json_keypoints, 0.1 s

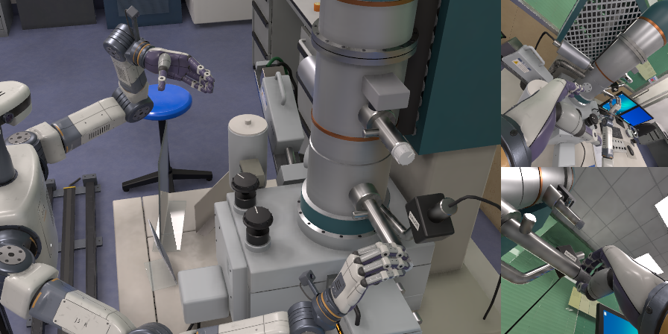R 817 -481 408, 98 -8 19, -19 0 98, 23, tips 15 30 124, 22 67 125, 5 67 125, -12 61 122, -28 63 109. L 495 32 545, 15 -96 -23, -98 -17 7, 96, tips 15 12 123, 21 -106 124, 4 -106 125, -13 -107 122, -28 -104 102. Camera 374 -1211 1204, 17 79 -58, 98 -21 0
{"right": {"points": [700.0, -470.8, 384.6, 821.4, -480.7, 386.9, 813.2, -480.7, 428.6], "thumb": [15.3, 29.5, 123.7], "index": [21.7, 67.3, 125.4], "middle": [4.7, 66.8, 125.0], "ring": [-12.4, 60.9, 121.9], "little": [-27.6, 62.8, 109.2]}, "left": {"points": [477.5, 148.0, 571.8, 438.3, 22.7, 549.0, 552.3, 42.2, 540.4], "thumb": [15.0, 12.0, 123.1], "index": [21.1, -105.6, 124.2], "middle": [3.9, -106.2, 125.3], "ring": [-12.6, -106.9, 121.5], "little": [-28.2, -104.4, 102.2]}}

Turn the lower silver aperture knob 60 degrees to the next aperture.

{"right": {"points": [698.2, -470.7, 401.3, 818.5, -480.6, 394.7, 816.8, -480.7, 422.5], "thumb": [17.9, 57.7, 112.8], "index": [20.6, 48.3, 118.5], "middle": [4.9, 55.9, 121.1], "ring": [-12.5, 60.8, 121.9], "little": [-27.6, 62.7, 109.2]}, "left": {"points": [477.6, 148.1, 571.8, 438.3, 22.8, 549.0, 552.3, 42.4, 540.4]}}
